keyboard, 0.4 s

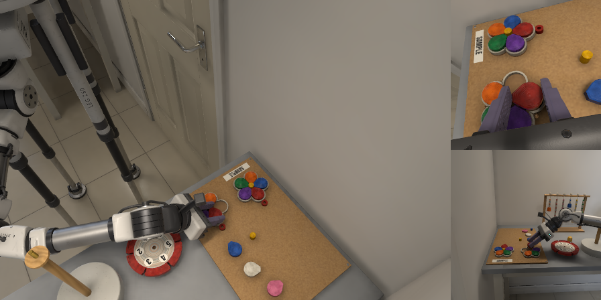R -45 824 399, 61 67 43, 58 -1 -81, 41. Base. Camera 867, -2 81 59, 100 2 0

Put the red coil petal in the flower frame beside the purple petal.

> d1 f6 w1 x5
